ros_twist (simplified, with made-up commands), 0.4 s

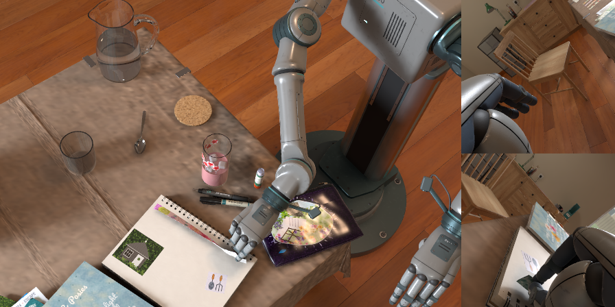R 704 193 36, 43 -1 -90, 87 25 42, 0, tips 16 50 117, 16 60 122, 7 33 70, -8 29 64, -17 31 56. L 558 483 253, 16 5 -99, -95 -26 -17, 93, tips 15 10 122, 21 -103 119, 4 -105 123, -13 -106 119, -28 -102 98. Camera 1132 549 1340, -37 -38 -85, -78 62 7

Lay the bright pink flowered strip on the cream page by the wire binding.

right_twist: {linear: {x: 0.000, y: -0.002, z: -0.003}, angular: {x: 0.03, y: 0.01, z: 0.05}}
right_gripper: {position: 0.000}
right_thumb: {thumb_x: -0.004, thumb_y: -0.020, thumb_z: 0.010}
right_index: {index_x: -0.004, index_y: 0.022, index_z: 0.011}
right_middle: {middle_x: -0.002, middle_y: 0.002, middle_z: 0.011}
right_ring: {ring_x: 0.000, ring_y: 0.001, ring_z: 0.012}
right_little: {little_x: -0.002, little_y: 0.000, little_z: 0.005}
left_twist: {linear: {x: 0.000, y: 0.000, z: 0.000}, angular: {x: 0.00, y: 0.00, z: 0.00}}
left_gripper: {position: 0.093}
left_thumb: {thumb_x: 0.000, thumb_y: 0.000, thumb_z: 0.000}
left_index: {index_x: 0.000, index_y: 0.000, index_z: 0.000}
left_middle: {middle_x: 0.000, middle_y: 0.000, middle_z: 0.000}
left_ring: {ring_x: 0.000, ring_y: 0.000, ring_z: 0.000}
left_little: {little_x: 0.000, little_y: 0.000, little_z: 0.000}
